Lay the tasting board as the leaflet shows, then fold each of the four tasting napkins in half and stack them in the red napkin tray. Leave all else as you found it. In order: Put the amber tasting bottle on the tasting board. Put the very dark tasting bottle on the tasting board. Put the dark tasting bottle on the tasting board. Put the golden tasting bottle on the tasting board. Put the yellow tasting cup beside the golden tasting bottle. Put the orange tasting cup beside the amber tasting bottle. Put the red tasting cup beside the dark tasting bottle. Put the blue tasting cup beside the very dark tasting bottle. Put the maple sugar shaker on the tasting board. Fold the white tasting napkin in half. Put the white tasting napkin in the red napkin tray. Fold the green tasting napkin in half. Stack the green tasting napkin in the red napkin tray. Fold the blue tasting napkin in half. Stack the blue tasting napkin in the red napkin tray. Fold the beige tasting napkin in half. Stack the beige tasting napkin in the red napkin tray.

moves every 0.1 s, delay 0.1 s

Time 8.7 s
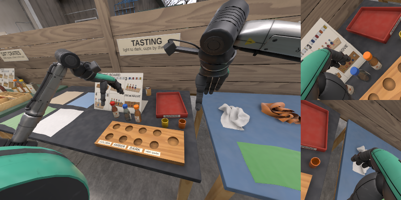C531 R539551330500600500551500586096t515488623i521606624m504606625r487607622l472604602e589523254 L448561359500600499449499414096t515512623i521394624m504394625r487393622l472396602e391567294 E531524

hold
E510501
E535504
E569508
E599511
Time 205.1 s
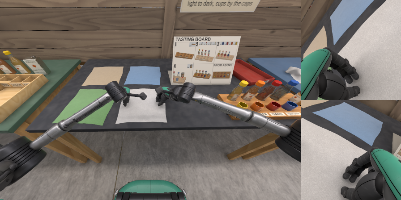C547 R511612351469595505488491599012t515528625i524555626m507556625r490540566l478539559e599569276 L463613350483598507498506400008t513469626i524446626m506446626r490460566l478460559e404583272 E500538

R500504503t500509499m500495500 Lt502490499
Rt500506500i499495499m500495500 Lt502491498i500502499m500502499
R500503501t500505500m500496501 Lt503480494i498508497m499507497r500500498l501500499
Rt500505500i500497499m500496500 Lt504471488i497512495m499512494r500500497l501500497
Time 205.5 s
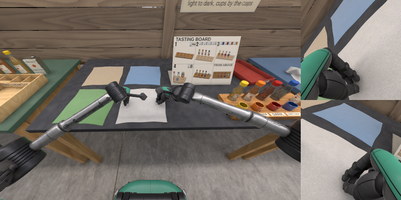C547 R511612352469595506488490599000t515538624i524550626m507551625r490540566l478539559e599569276 L463613350483598508498507400000t513465626i523451625m506449625r490460566l478460559e404584271 E500538

Rt500506500 Lt505468484i495515493m499514492r500500497
Rt500507499 Li495513494r500500497l500500498
Rt500508499 Lr500500497l500500498
Rt500511496i498495498m499495498 Lt505472486m499513492r500500497l500500498
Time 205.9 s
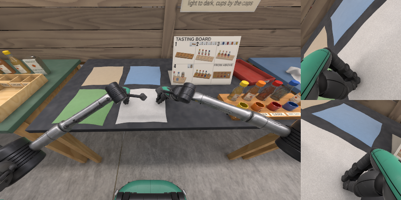C547 R511612352469595506488490599000t515540626i525549625m507549626r490540566l478539559e600569276 L463614350483598508498508400000t514457623i524455624m505452624r490460562l479460556e403584271 E500538

Rt502522491i496489496m498489495r500501498l501500498 Lr500500497l501499498
R500503500498500500500t503534484i494485493m497484491r500500497 L500500501499500501500i495510495r500499497l501499498
R499501501495500499500t504534484i493485493m497483491r500500497l501500497 L500498502497500501500l500499498
R499498501494501499500m497483490r500500497 L500496503496500501500r500499498l500500498
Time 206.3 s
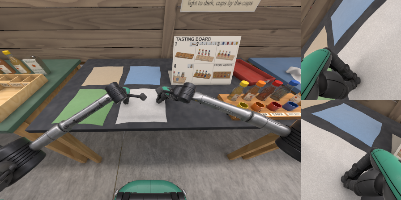C547 R511612352469595506488490599000t515543625i525547625m507549626r490540564l479539558e600569276 L463614350482598507498507400000t514456623i524456624m506452624r491460559l479459554e404584271 E500538

R500497500t504532484i494486493r500500497l501500498 L500495502497499501500r499499498l500499498
R500497500498500500500r500500497l500500498 L500496501
R500497500t500498500i499504501m500503500r500501497l500500498 Lr499499499l500499499
Rt501497500i500504501m500504500r500501500l500501500 Lt503484493i498503498m499506496r500498499
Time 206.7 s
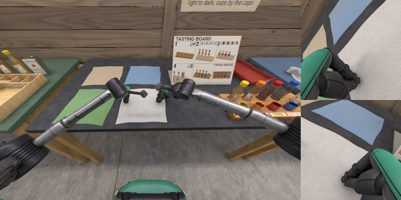C547 R511611352470595500489496599000t515546624i524547625m506547626r490540561l479540555e598567277 L463612351481598503499503400000t514457623i524456624m506452624r490459556l479458551e405583273 E500538

Rt501497499r500500503l500500503 Lt503490496i499500500m499503498r500499498l499499498
Rt501501499m499500500r500500505 Lt502495497i500498500m499501499r500499498
R500500500t501503498i500498499m499499499r500500503 Lt502500499i500498500m499499500r500499498
Rt501505498m500498499r500501500l501500500 Lr500499502l501501502
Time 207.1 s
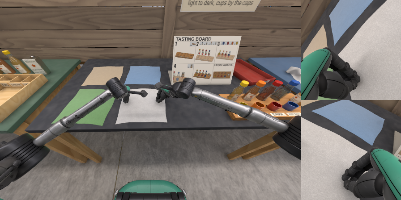C547 R511611352470595500488497599000t516542624i525551626m506551626r490540563l479540557e598567277 L463612351481598503499503400000t515457623i524452625m506450625r490457555l477457550e405583273 E500538

R500501500r500500498l500500499 Lr500501504l502502503
Rt501504499r500500498l500500498 Lr500501504l501502504
Rr500500498 Lm500501500r500501503l501501503
hold
